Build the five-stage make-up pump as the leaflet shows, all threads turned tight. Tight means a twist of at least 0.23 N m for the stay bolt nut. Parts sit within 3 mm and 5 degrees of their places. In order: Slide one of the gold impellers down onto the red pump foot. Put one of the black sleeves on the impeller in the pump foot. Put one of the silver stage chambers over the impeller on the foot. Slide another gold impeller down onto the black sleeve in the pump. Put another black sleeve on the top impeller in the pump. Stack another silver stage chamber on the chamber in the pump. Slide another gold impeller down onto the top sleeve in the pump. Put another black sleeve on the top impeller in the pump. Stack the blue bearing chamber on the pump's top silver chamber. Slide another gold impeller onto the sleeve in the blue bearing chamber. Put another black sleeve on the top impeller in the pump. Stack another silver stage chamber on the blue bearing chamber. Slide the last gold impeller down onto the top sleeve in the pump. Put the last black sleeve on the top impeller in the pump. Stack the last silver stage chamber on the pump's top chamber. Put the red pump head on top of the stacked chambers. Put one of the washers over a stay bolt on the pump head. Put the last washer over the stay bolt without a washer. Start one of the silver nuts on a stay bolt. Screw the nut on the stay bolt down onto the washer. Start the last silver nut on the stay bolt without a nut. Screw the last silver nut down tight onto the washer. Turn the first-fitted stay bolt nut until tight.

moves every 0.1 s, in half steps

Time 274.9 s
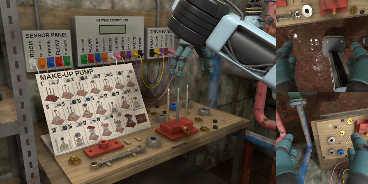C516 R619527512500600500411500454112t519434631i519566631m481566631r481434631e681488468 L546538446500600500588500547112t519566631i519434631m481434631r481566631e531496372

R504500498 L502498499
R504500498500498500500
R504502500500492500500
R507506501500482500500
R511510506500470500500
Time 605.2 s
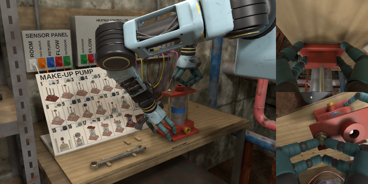C516 R552565495500600500405500469009t519488609i519513609m481506610r481493610e616497535 L528604472544584532441500581073t519545631i519455631m481462632r481537633e489513394

R520502500500600500500t500504498i500495497m500498496r500502496
R525502498500636500500
R525502493502652499500m500497497r500503497
R526502489502656499500i500494497e514506503
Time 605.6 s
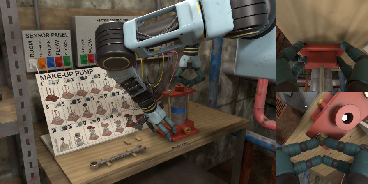C516 R555565495500600499405500532008t519488609i519512609m481506607r481493607e619499535 L528604472544584532441500581073t519545631i519455631m481462632r481537633e489513394

R521502484502656499500t500504498i500493497m500497498r500503498
R517502479500656500500i500493496m500496497r500504497
R514502477500656500500
R508502474500658500500t500506497i500492495m500495497r500505497
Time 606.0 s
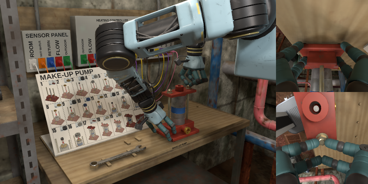C516 R558565492500600500465500594008t519488609i519512609m481506607r481494607e620500535 L528604472544584532441500581073t519545631i519455631m481463632r481537633e489513394

R504502474499658498500
R498502475499656498500t500506496i500490494m500494496r500506496e481512495
R492502477499656498500e475512493
R487502480500656500500e475514493
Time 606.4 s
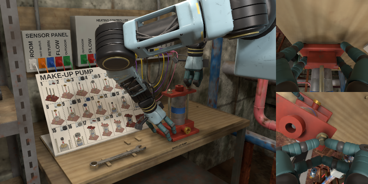C516 R557565488500600500551500586007t519488609i519512609m481505607r481494607e618502535 L528604472544584532441500581073t519545631i519455631m481463632r481537633e489513394

R484502483500650500500e475514493
R488502488500608500500
R493502494500560500500
hold
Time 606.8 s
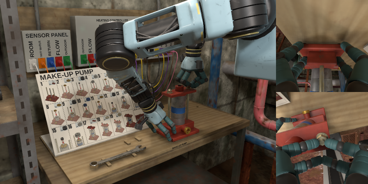C516 R555565486500600500594500535007t519488609i519512609m481505607r481494607e614504534 L528604472544584532441500581073t519545631i519455631m481462632r481537633e489513394

hold
hold
hold
Rt500503498i500495497m500497498r500503498
R504500498500490500500t500499500i500499500m500499500r500499500
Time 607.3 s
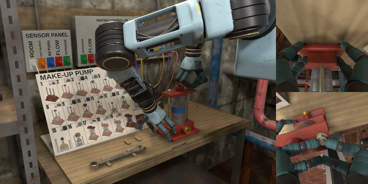C516 R555565486500600500595500533007t519488609i519512609m481505607r481494607e614504534 L528604472544584532441500581073t519545631i519455631m481462632r481537633e489513394

R510500502500448500500t500498500i500502500m500502500r500498500
R517500508500400500500t500496500i500504500m500504500r500497500
R519500514500364500500
R517500519500350500500t500499500i500502500m500505500r500496500
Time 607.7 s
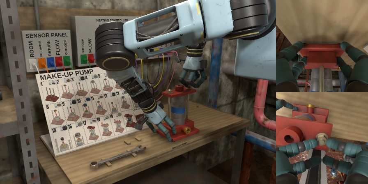C516 R557565488500600500563500577014t519485609i519515609m481509608r481491607e616503534 L528604472544584532441500581073t519545631i519455631m481462632r481537633e489513394

R513500520500346500500m500505501r500495501
R508500523500344500500i500499500m500505501
R503498523500344500500r500497501e512482503
R497498523500344500500m500502501e508482503
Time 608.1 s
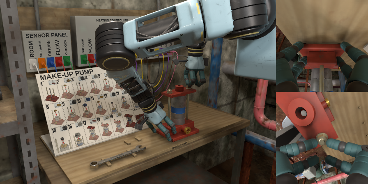C516 R558565492500600500480500598013t519485609i519515609m481514608r481486608e620501535 L528604472544584532441500581073t519545631i519455631m481462632r481537633e489513394

R492498521500344500500e501482502
R486498519500344500500
R482500514500344500500
R480500509500344500500
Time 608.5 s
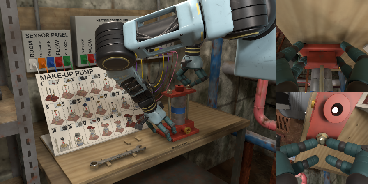C516 R556565495500600500411500545013t519485609i519514609m481514609r481486609e620498535 L528604472544584532441500581073t519545631i519455631m481462632r481537633e489513394

R477500503500344500500
R478500499500352500500
R484500498500394500500
R492498497500442500500
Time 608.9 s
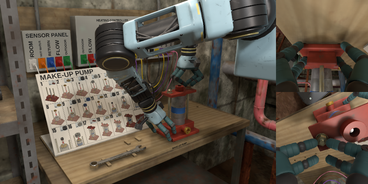C516 R552565495501600500404501471013t519485609i519514609m481514609r481486609e616498535 L528604472544584532441500581073t519545631i519455631m481462632r481537633e489513394

R499498498
hold
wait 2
R502500499t500505500i500495500m500495500r500504500
R502502499
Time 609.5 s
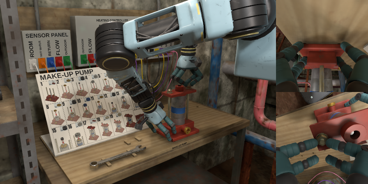C516 R552565495501600500406500467013t519486609i519514609m481514609r481486609e616498535 L528604472544584532441500581073t519545631i519455631m481462632r481537633e489513394

R502502499501502502500m500495500r500504500
Rt500499500i500501500m500495500r500505500
R502504499500504500500m500495500
R504504500500512500500m500495500r500504501
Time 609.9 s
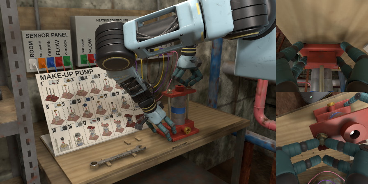C516 R552565495500600500405500468008t519488609i519513609m481508609r481492609e616498535 L528604472544584532441500581073t519545631i519455631m481463632r481537633e489513394

R509504500500552500500t500500501i500499500m500500499r500499500e504500500
R518502501500598500500t500503499i500496498m500497497r500503497e512498501
R523502499500636500500t500505497i500492496m500494494r500506494
R525502493500652500500t500506496i500490494m500492493r500509493
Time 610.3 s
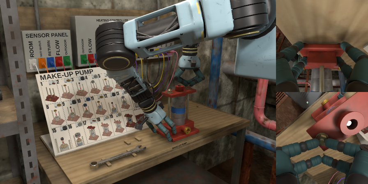C516 R554565495500600499401500510008t519488608i519512608m481506608r481493608e618498535 L528604472544584532441500581073t519545631i519455631m481463632r481537633e489513394

R523502488502656499500t500506496
R521502484500656500500m500493495r500507495
R517502479500656500500
R512502477499656498500
